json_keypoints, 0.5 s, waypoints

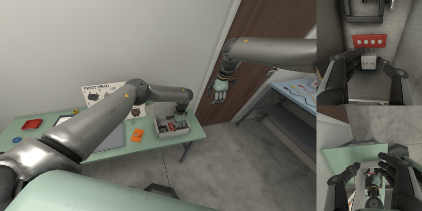R 668 -219 263, 0 1 -100, -93 -38 0, 44, tips 0 -32 145, 23 30 147, 0 30 147, -23 30 147. L 588 -40 35, -1 0 -100, 92 39 -1, 31, tips 0 24 144, 23 -18 145, 0 -25 146, -23 -24 146. Base. Camera 135 14 720, 66 13 -74, 20 -98 0
{"right": {"points": [668.2, -219.7, 383.5, 697.9, -206.9, 263.6, 639.0, -231.0, 263.4], "thumb": [0.0, -31.6, 145.0], "index": [23.0, 29.8, 146.6], "middle": [0.0, 29.8, 146.6], "ring": [-23.0, 29.8, 146.6]}, "left": {"points": [588.9, -39.3, 155.3, 611.7, -29.6, 35.1, 564.8, -49.7, 35.4], "thumb": [0.0, 23.9, 144.3], "index": [23.0, -17.7, 144.8], "middle": [0.0, -24.8, 146.3], "ring": [-23.0, -23.5, 146.5]}, "base": [0.0, 0.0, 0.000]}

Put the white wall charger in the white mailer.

{"right": {"points": [667.7, -220.3, 383.9, 697.7, -207.3, 264.0, 638.3, -231.6, 263.7], "thumb": [0.0, -31.8, 145.1], "index": [23.0, 30.1, 146.7], "middle": [0.0, 30.1, 146.7], "ring": [-23.0, 30.1, 146.7]}, "left": {"points": [599.4, -55.8, 153.8, 615.4, -48.9, 33.7, 582.4, -63.0, 33.9], "thumb": [0.0, 13.6, 141.1], "index": [23.0, -17.1, 144.6], "middle": [0.0, -14.2, 143.5], "ring": [-23.0, -17.3, 144.2]}, "base": [0.0, -0.1, -0.001]}
